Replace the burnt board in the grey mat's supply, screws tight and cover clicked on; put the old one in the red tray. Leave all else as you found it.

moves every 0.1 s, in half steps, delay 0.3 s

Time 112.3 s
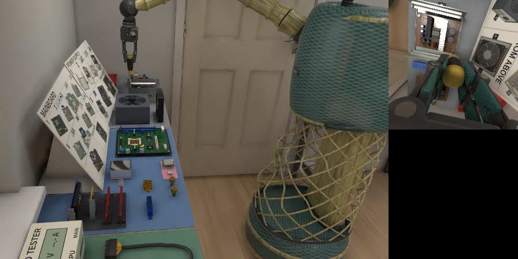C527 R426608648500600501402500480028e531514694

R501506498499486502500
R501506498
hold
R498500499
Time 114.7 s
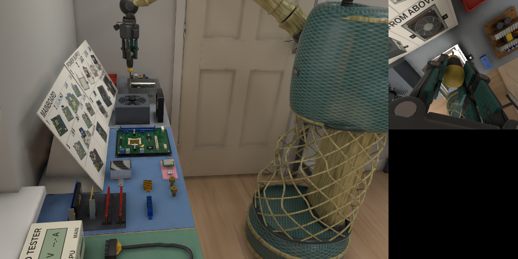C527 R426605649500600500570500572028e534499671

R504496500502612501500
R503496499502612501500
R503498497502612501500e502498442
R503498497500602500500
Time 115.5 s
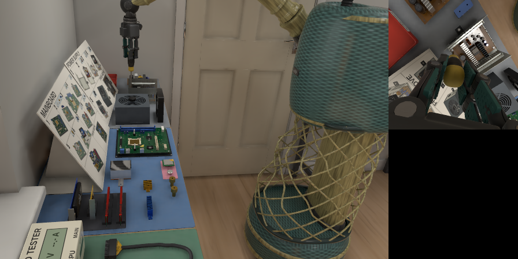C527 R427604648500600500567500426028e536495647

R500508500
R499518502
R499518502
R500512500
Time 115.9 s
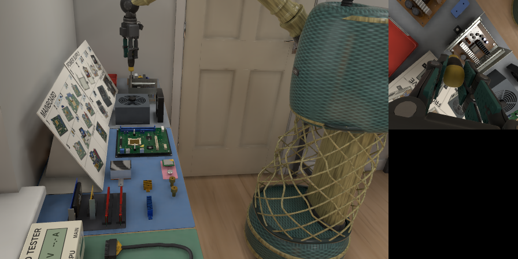C527 R427604649500600500565500424028e536495645

R501508498
R501506498500492500500
R500504500500452500500
R499504502500410500500
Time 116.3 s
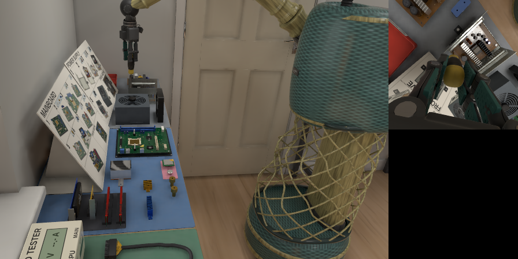C527 R427608649500600500565500424028e535497645

R498504504498392499500
R497504503498388499500e495506569
R496504500498386499500
R496504500498386499500
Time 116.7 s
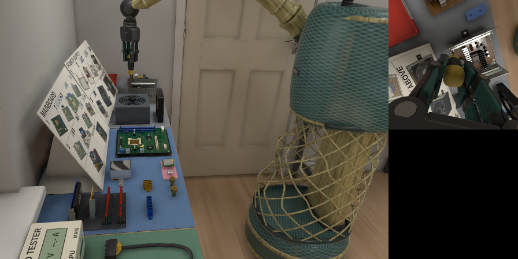C527 R427608649500600501592501460028e534497649

R496504498498386499500
R496504498498386499500
R497504497498386499500e496522563
R500504496496386498500
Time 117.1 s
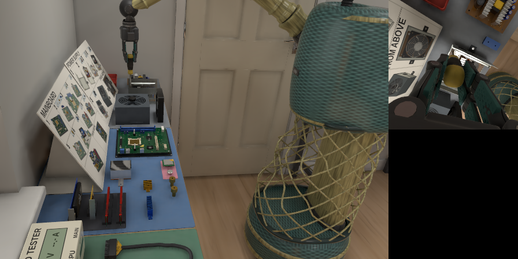C527 R426608649500600501590499543028e534498662

R501504498496386498500
R503504497496386498500
R503504497496386498500
R503504499496386498500e496528552
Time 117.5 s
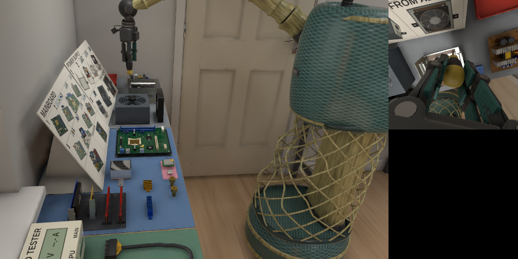C527 R426608649500600501526499596028e533502674

R502506501496388498500
R502506501497388497500
R502506501499388497500e495534543
R502506501498390499500
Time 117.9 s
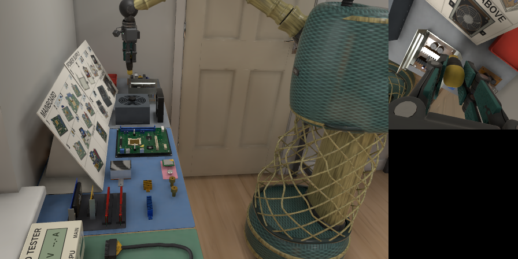C527 R426608648499600501444499583028e532506683

R501506503496392498500
R499506502498392499500
R498506499498392499500e495532528
R498506499498394499500
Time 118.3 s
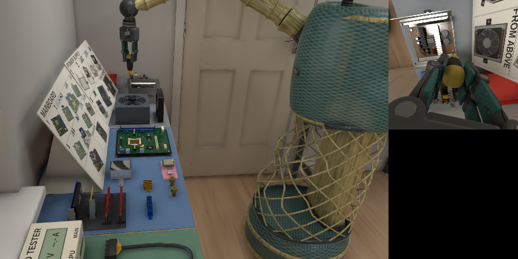C527 R426608648500600501401499515028e532512692

R500506500498424499500
R500506500499468502500
R500506500499492502500
hold
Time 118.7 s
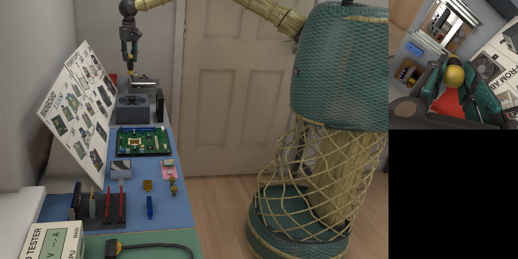C527 R426608648501600500419501441028e531518697

hold
R498494499
R499486497499508502500
R501484498501546503500e504486495
R502490501502586501500e503482486
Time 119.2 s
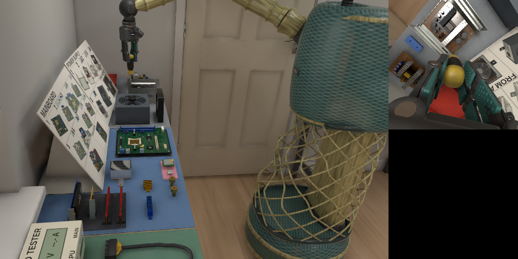C527 R426608649501600500424500435028e531519698

R502494501500602500500e503474477
R501498498500606500500
R500496500502606501500e502474473
R502496501502606501500
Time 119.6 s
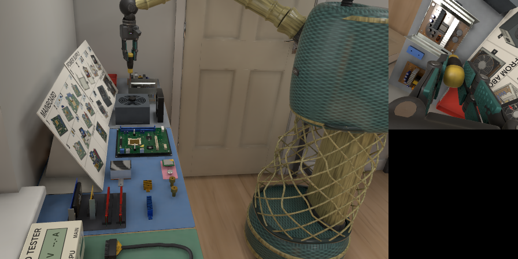C527 R426606649500600500406500465028e532516697

R502496501500608500500
R501496498500612500500e504474465
R501496498502612501500
R501496498502612501500
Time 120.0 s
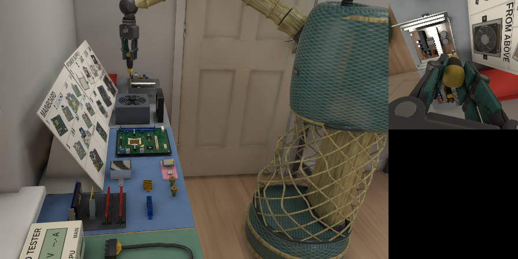C527 R426605649500600500410500543028e532510691

R500494500502612501500e501478460
R500496500500612500500
R499498502500612500500
R499496502502612501500
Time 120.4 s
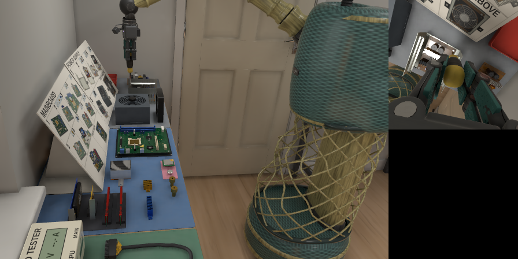C527 R426605648500600500473500596028e533504682

R500496500502612501500
R502496501502612501500e504486454
R501496503500610500500
R503496503500612500500
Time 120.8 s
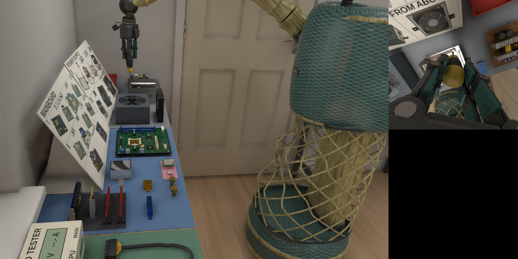C527 R426605649500600500555500583028e534499672

R504496502502612501500
R505496498502612501500
R504496495502612501500
R503496497502610501500e503496445
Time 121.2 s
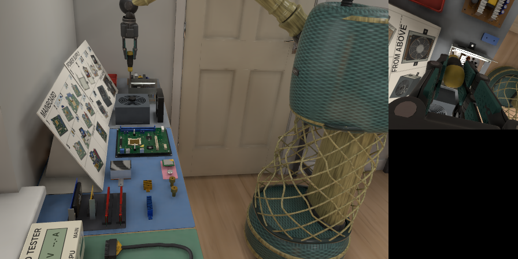C527 R426604650500600500599500513028e535496661

R503498499502578501500
R501498498500534500500
R500500500
hold
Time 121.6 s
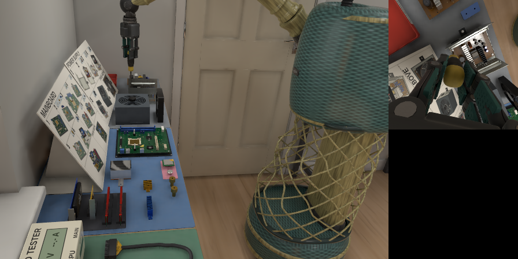C527 R427604649500600500575500434028e536495648

hold
R503504499
R503514497
R502518496
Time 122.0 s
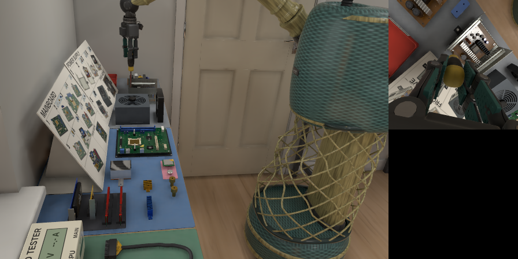C527 R427604649500600500565500424028e536495646

R501514498
R500508500
R502506501
R502504501500468500500
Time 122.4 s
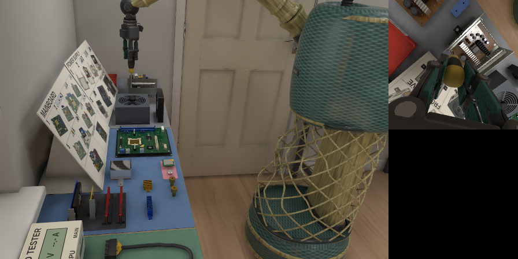C527 R427607649500600500565500424028e535496646

R499504502500424500500
R498502504498400499500
R496502505498394499500
R495502502498394499500e495510565
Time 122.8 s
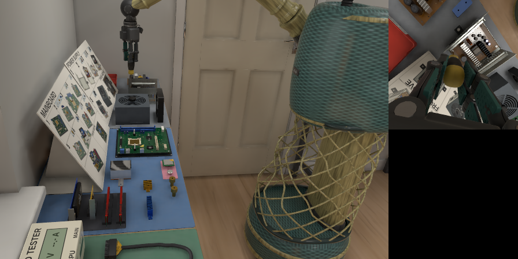C527 R427608649500600501572501431028e535496647

R496502500498392499500
R496502500498392499500
R496502498498392499500
R497502497498392499500e494520556
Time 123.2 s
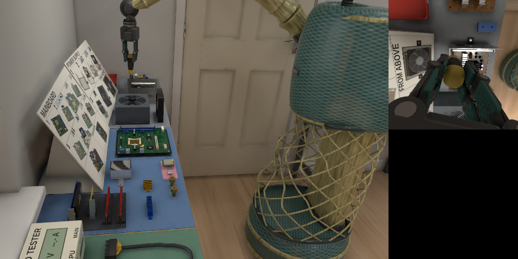C527 R427608649500600501600500501028e534497659

R498502495498392499500
R499504497496392498500
R500504496496392498500
R502504496496394498500e498524553
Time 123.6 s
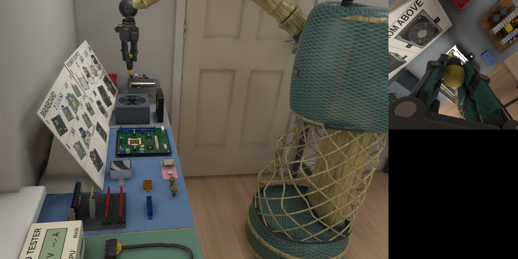C527 R426608649500600501568499574028e533500670

R502504496496394498500
R503504499496392498500
R503504499496392498500
R503504499498392499500e497530544
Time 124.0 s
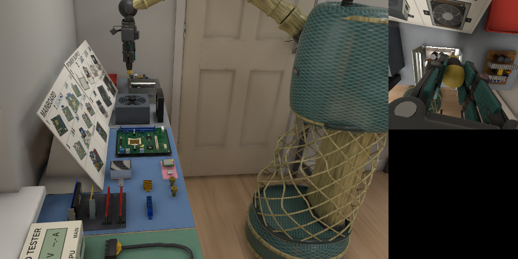C527 R425608648500600501493499600028e532505679

R503504499498392499500
R502504501498424499500
R502504501498470499500
R500504500500494500500
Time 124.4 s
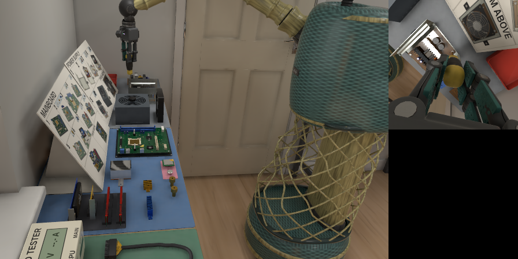C527 R426608648500600501423499563028e532510688

R501504498
hold
R500492500500512500500
R500474500500528500500
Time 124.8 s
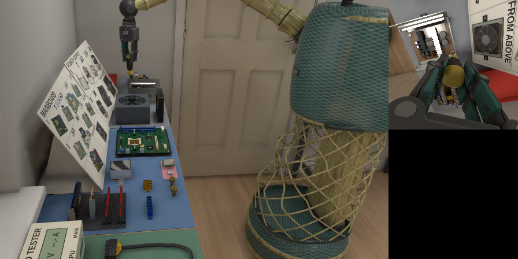C527 R426608648500600500406500534028e532512691

R501462498500556500500
R501460498500586500500e508468475
R501464498503602499500e510468470
R500466500503606499500
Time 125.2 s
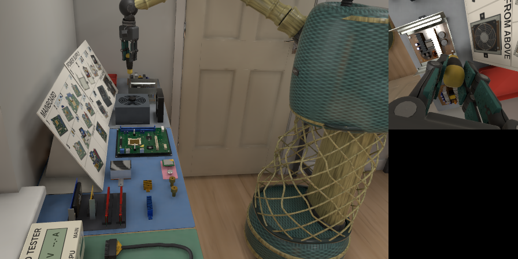C527 R426606649500600500410500543028e532510691

R500466500500606500500
R501464498500608500500
R502464501502608501500e512466460
R500466500502608501500e512468460
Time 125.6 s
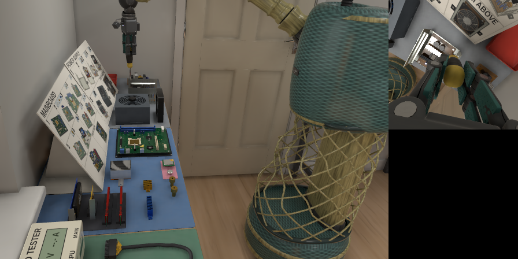C527 R426598648500600500461500592028e534503684

R500466500502608501500e512472455
R500466500502606501500
R503464497499606502500
R509466495498606504500
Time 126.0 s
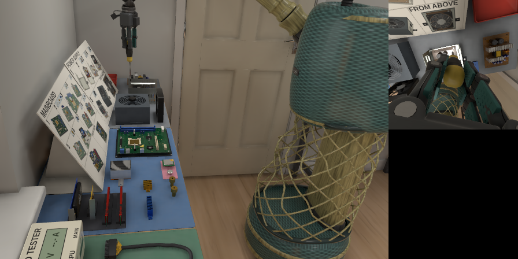C527 R426591648500600500541500591028e537495675

R528476490494576515500
R555492481489534528500
R576498479485508537500e594406540
R585508477483500543500e599414554
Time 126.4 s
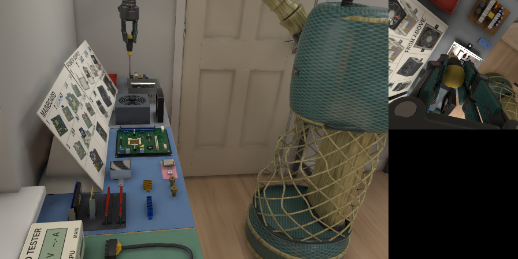C527 R427583648499600499594501533028e541488664

R586520470481496546500
R585532461486496546500
R583538456490496546500
R575544455493498545500
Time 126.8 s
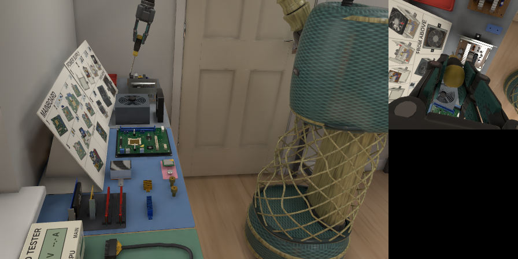C527 R441583644472596491594529517028e559469670

R568550454493498543500
R564560455494500541500
R560566453494502541500e464522399
R554570448496502542500
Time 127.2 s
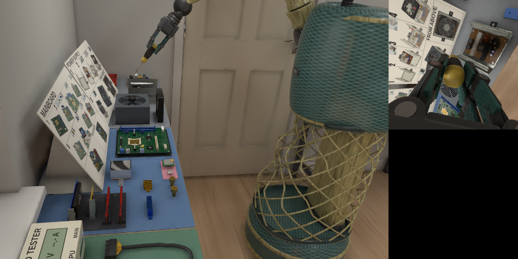C527 R458592635441579482577562514028e572460668

R548576446498504542500
R540584454497506540500e409594389
R533590462496506535500e400616407
R522596472497504533500e396632432
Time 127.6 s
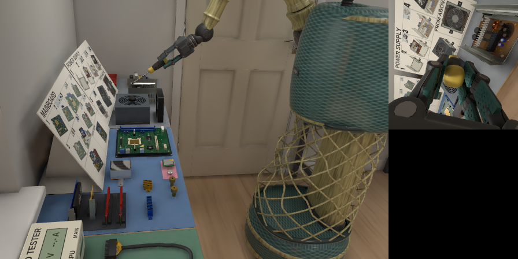C527 R471606625420556479555583510028e565464647

R515600485497502529500e399644452
R510604491496500526500e406652466
R506604496496500526500e415658476
R505594498496500524500e433648485
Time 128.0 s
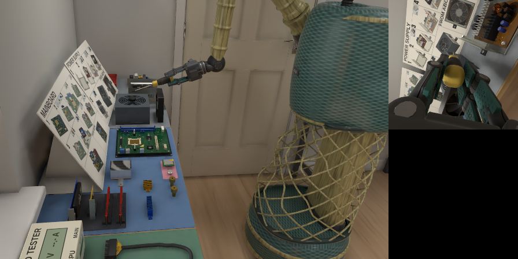C527 R479624617407532482531595506028e545487627

R503576497497500518500e453620487
R503548499497500512500
R503522499
hold
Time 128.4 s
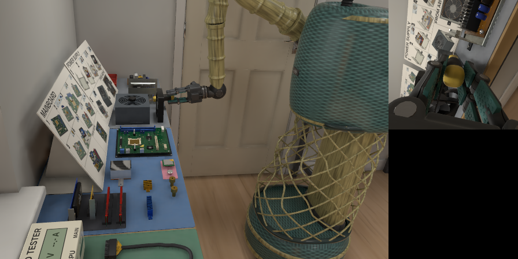C527 R480646616403513482512599503028e527519622

hold
hold
R500500500
R500504500
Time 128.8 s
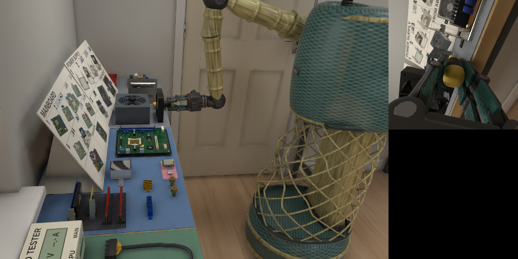C527 R481653616402507482507600501028e524529621

R500506500
R500506500
R500506500
R501506498
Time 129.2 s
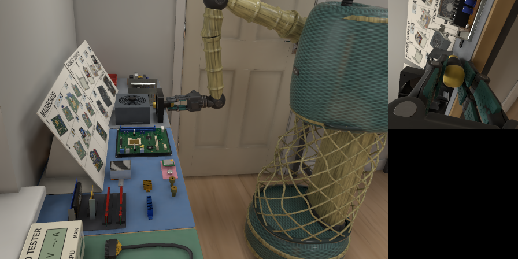C527 R481653616402508482508600501028e524529621

R501506498
R500508500
R500498500501500498500
hold
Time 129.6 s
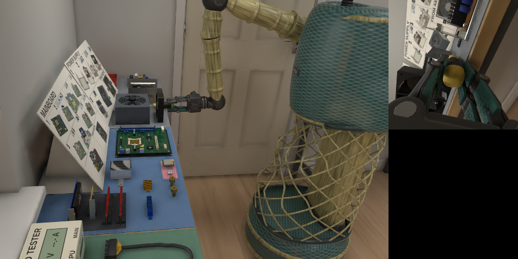C527 R481654616402507482507600501028e523531621

hold
hold
hold
hold
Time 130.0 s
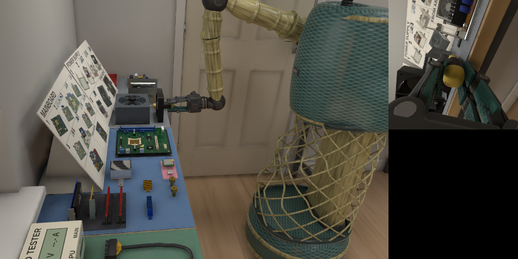C527 R481654616402507482507600502028e523531621

R500500500500500500517
hold
hold
hold
hold
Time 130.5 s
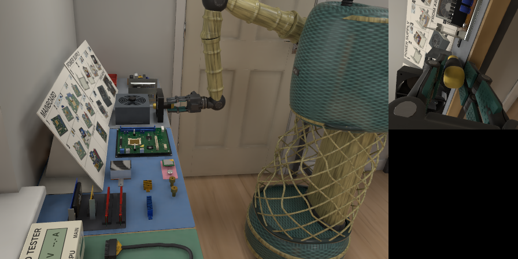C527 R481654616402507482507600502042e523531621

hold
R529498503
R555490509
R556464510e509474499
R543434507e521438496
R523410503501500498500e536404502
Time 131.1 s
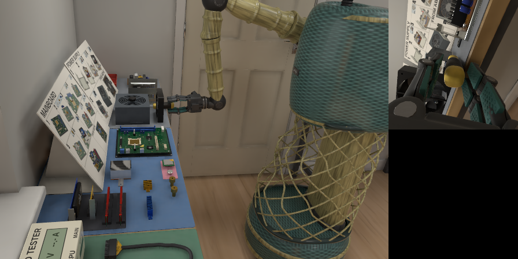C527 R483654616402507482507600502045e523531621

R502402505501502492471e547380522
R479416513505502478500e554360570
R465436522506502464500e561354616
R459450526507502455500e571362626
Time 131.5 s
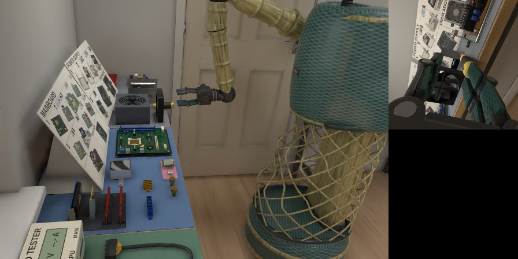C527 R492642618402509482508600502045e528519621

R457460526509502452500
R458466524510504450500
R458470524512504451500e580416531
R455476525510504450500e564438518
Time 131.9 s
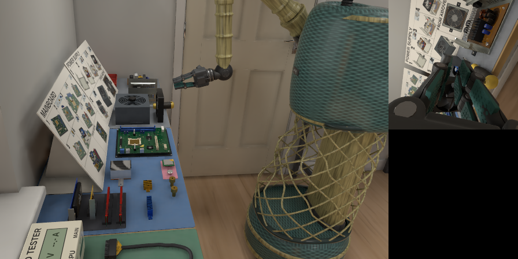C527 R486627622406532485531595506016e540489641

R452484523508502449500
R451486519510500450500
R452490517510500450500
R447492517509500447500
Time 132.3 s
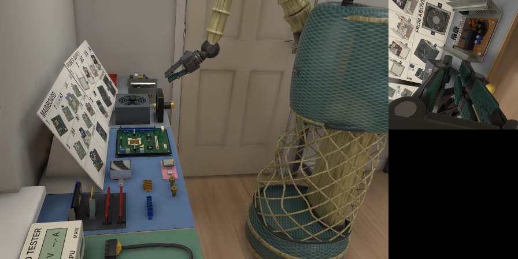C527 R476621628423563491562577511016e556471649

R445496519507500447500
R439500518507492447500
R436502519507484447500
R433504522508470449500
